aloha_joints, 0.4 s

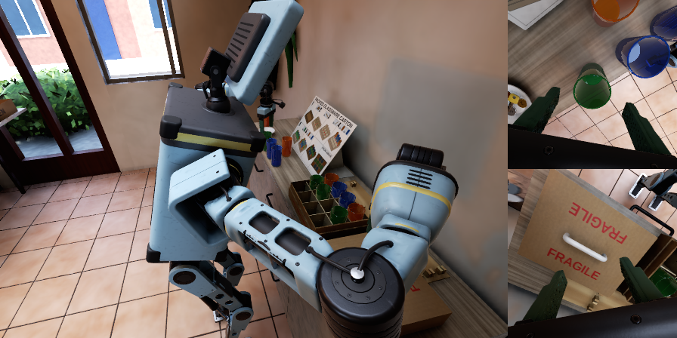R joints 130 69 -99 113 102 -96 2, 421 -358 212, 0 1 -100, -67 74 1, 70. L joints 114 92 -92 114 -89 93 -26, 356 500 137, 0 0 -100, -74 -68 0, 82. Torso joints 467. Base. Camera 24 -684 689, 17 81 -56, 97 -23 -3
[1.993, 1.608, -1.608, 1.985, -1.550, 1.623, -0.449, 0.75, 2.274, 1.198, -1.734, 1.965, 1.777, -1.683, 0.033, 0.63, 0.467, 0.000, 0.000, 0.000]

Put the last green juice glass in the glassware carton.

[1.909, 1.604, -1.659, 1.982, -1.601, 1.500, -0.449, 0.75, 2.274, 1.198, -1.734, 1.965, 1.777, -1.683, 0.033, 0.63, 0.467, 0.000, 0.000, 0.000]
